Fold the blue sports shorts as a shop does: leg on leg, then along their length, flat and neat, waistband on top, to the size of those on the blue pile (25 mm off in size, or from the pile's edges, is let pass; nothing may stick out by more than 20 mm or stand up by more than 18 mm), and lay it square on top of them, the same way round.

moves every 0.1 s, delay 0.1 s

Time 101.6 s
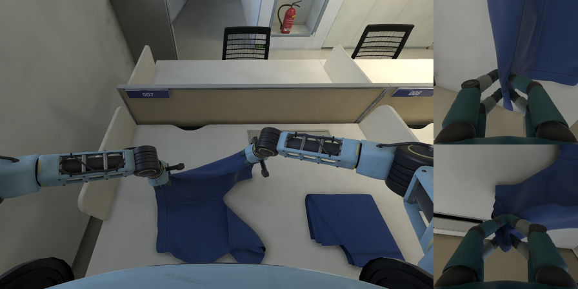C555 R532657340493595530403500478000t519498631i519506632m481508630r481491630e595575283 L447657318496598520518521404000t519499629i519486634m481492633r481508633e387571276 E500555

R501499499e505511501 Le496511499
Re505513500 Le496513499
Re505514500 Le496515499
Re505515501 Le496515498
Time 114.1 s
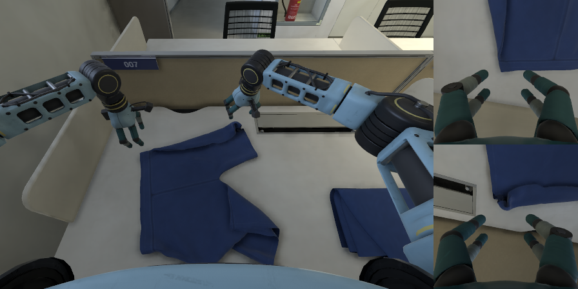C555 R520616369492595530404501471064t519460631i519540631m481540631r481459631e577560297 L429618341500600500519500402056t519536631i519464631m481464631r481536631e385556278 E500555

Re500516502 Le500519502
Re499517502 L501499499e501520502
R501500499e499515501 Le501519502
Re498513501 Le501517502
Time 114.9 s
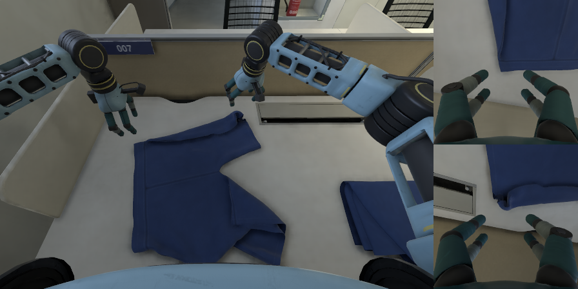C555 R520601369492595530404500471064t519460631i519540631m481540631r481459631e578553297 L429602341500600500519500402056t519536631i519464631m481464631r481536631e385551278 E500555

hold
hold
R501503496501500500500t500508500i500492500m500491500r500508500 L510503498502507499500t500495500i500505500m500505500r500495500
R501505493502501501500t500512500i500488500m500488500r500512500 L519506496503514498500
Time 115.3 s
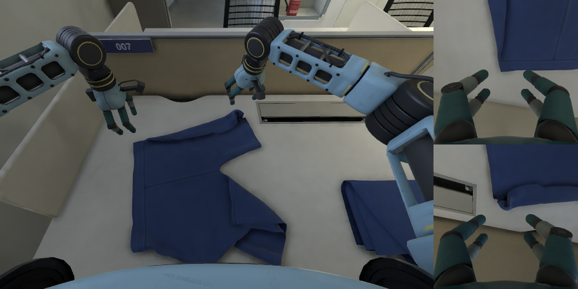C555 R520600369492595530404501471063t519460631i519540631m481540631r481460631e578552298 L429601341500600500519500402055t519536631i519464631m481464631r481536631e385550278 E500555

R501507490503501501500t500507500i500493500m500493500r500507500 L527508495505520497500t500495500i500505500m500505500r500495500
R501507489503501501500t500508499i500487498m500487498r500513498 L529508495505522497500t500495500i500505500m500505500r500495500
R501508489503501501500t500502500i500496500m500496500r500504500 L530508495505523497500t500495500i500505500m500505500r500495500
R501508490t500510498i500486497m500486497r500514497 L530508495505523497500t500495500i500505500m500505500r500495500
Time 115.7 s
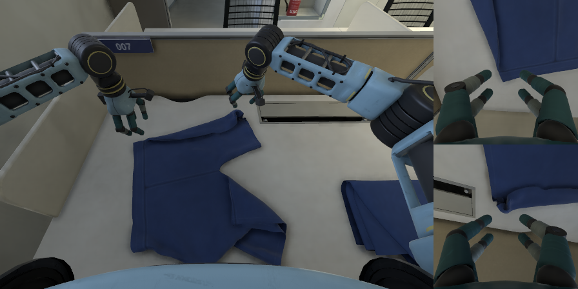C555 R520602366491594533404501473040t519472631i519528631m481528630r481472630e581554296 L437604340504600505497505400043t519529631i519470631m481470631r481530631e385552278 E500555

R501508490502501501500t500500501i500502501m500502501r500499501 L530508495505523497500t500495500i500506500m500505500r500495500
R502507490503501501500 L530508496505523497500t500495500i500506500m500505500r500494500
R501507489t500496501i500506501 L529508495505523497500t500495500i500506500m500506500r500494500
R501507489503500501500 L530509495505523497500t500495500i500506500m500505500r500494500
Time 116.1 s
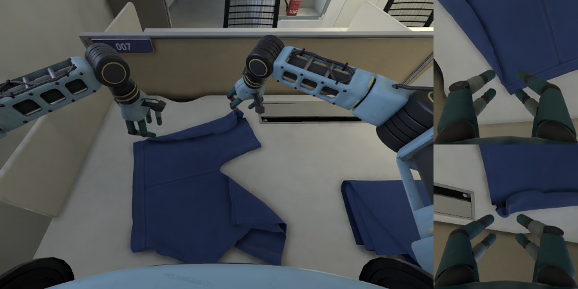C555 R520605363491593536404501474037t519473631i519526631m481526631r481474631e584555295 L447607338509599509471511405030t519523631i519477631m481476631r481524631e387554280 E500555

R501508489503500501500m500501500 L529509495505522496500t500495500i500506500m500505500r500494500
R501509490503501501500 L529509495505522497500t500495500i500506500m500505500r500494500
R501510490503501501500 L528510495505522497500t500495500i500506500m500505500r500494500e507503507
R500511489503501502500 L527511496505523497500t500495500i500506500m500505500r500494500
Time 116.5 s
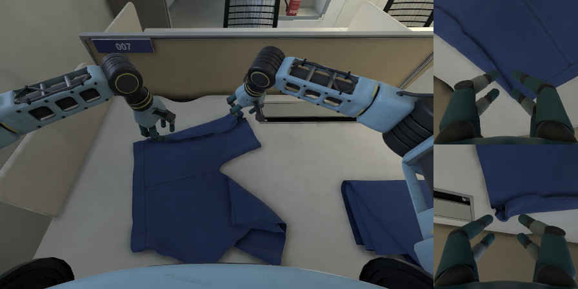C555 R520607360490591539403501474040t519472631i519528631m481528631r481472631e587557293 L457610337515598511449517416017t519517631i519483631m481482631r481517631e389556282 E500555

R500513489 L526513496505523496500t500495500i500506500m500505500r500494500
R501515489503501501500 L525515495505523496500t500495500i500506500m500505500r500494500
R500516489503501501500 L524517495505522497500t500495500i500506500m500505500r500494500
R500517489503501501500 L523518496505522497500t500495500i500506500m500505500r500494500
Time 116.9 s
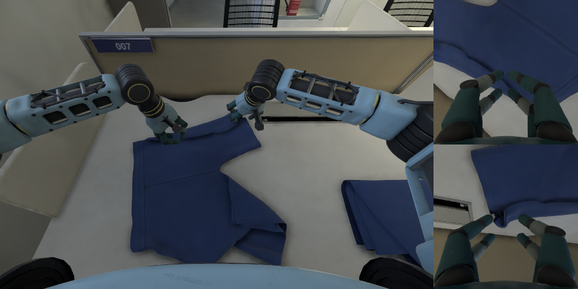C555 R520612357489590543403500475040t519472631i519528631m481528631r481472631e589559292 L466614336522597512429524433004t519510631i519490631m481487631r481510631e391557284 E500555

R500519488503500501500 L522519496505522497500t500495500i500505500m500505500r500495500
R500520488503500501500 L521519496505523497500t500496500m500505500
R499521489503500501500 L520520495505523497500t500499499i500503498m500502499r500498499
R500521490503501501500 L518521496505522497500t500491496i500515493m500513494r500486493
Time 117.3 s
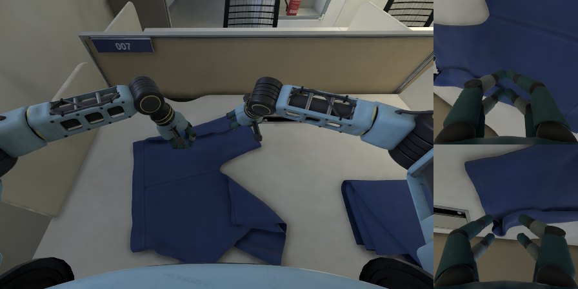C555 R520618354488588546403500476040t519472631i519528631m481528631r481472631e591562290 L473620335528596511416529455000t519507632i519493632m481492632r481506632e394561286 E500555

R499522491e501508497 L516523497504518497500t500481489i500529482m500527483r500472482
R499523493502500500500e499509498 L513525498504513498500t500473482i500539469m500538471r500462469
R499525495e497509499 L510526498502508498500t500472481i500540466m500539468r500461467
R499526496501500500500e497510499 L507526498r500462467
